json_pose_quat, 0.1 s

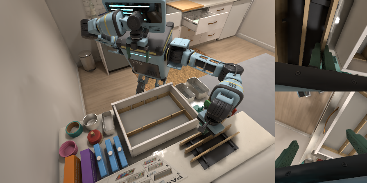R 293 59 363, 0 0 -100, 0 100 0, 110. L 473 523 134, 0 0 -100, -62 -79 0, 5. Base. Camera 893 391 802, -59 -35 -73, -45 89 -6
{"right": {"position": [0.293, 0.059, 0.363], "rotation": [0.000, 0.000, 1.000, 0.000], "gripper": 0.110}, "left": {"position": [0.473, 0.523, 0.134], "rotation": [0.001, 0.945, -0.327, -0.002], "gripper": 0.005}, "base": [0.000, 0.000, 0.000]}

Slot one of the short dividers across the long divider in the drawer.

{"left": {"position": [0.474, 0.519, 0.162], "rotation": [0.001, 0.946, -0.323, -0.002], "gripper": 0.000}}
